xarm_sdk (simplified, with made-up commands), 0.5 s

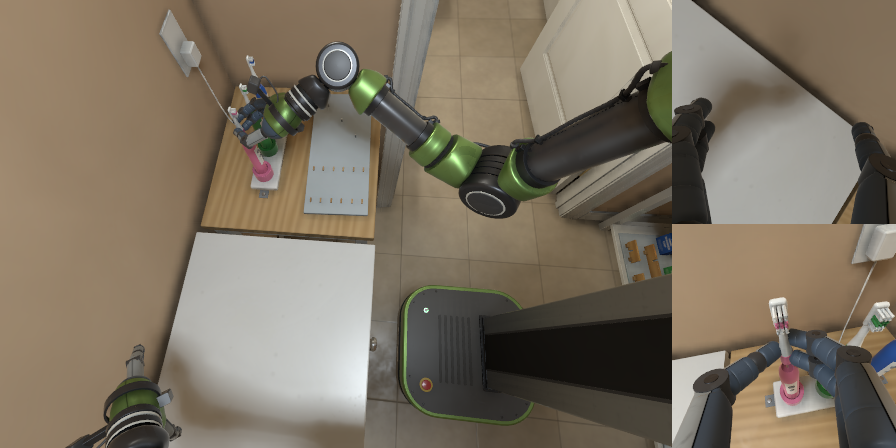R 675 -368 213, 86 -10 -50, -12 -99 -1, 4, tips 0 -10 144, 12 10 146, -12 12 146. L 742 134 168, 39 -3 -92, 48 -85 24, 126, tips 0 75 145, 12 -74 147, -12 -74 147. Base. Camera 406 29 761, 9 -34 -93, -99 -10 -7
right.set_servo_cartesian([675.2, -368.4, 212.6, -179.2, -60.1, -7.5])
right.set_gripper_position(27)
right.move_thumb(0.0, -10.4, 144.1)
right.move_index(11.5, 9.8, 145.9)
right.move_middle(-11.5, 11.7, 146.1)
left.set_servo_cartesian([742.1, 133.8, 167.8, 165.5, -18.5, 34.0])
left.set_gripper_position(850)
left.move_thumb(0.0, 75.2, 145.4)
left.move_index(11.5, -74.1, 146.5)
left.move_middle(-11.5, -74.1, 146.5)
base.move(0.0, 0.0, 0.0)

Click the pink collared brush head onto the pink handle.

right.set_servo_cartesian([675.0, -368.3, 203.7, -179.2, -60.0, -7.5])
right.set_gripper_position(0)
right.move_thumb(0.0, 9.1, 133.9)
right.move_index(11.5, -8.0, 137.0)
right.move_middle(-11.5, -4.9, 138.7)
left.set_servo_cartesian([742.0, 133.8, 167.8, 165.6, -18.5, 34.0])
